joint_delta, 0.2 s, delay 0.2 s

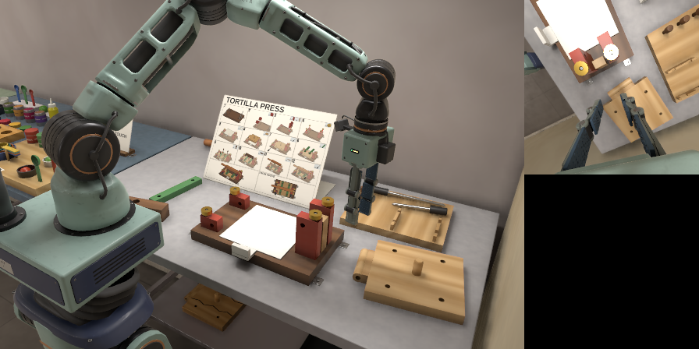R joints 18 45 -49 91 37 62 25, 374 -412 1023, 0 1 -100, 98 -20 0, 41. Torso joints 432. Base. Camera -391 -637 1500, 76 47 -45, 52 -85 0

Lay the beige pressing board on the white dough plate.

R619641536279538559570500 B500500500
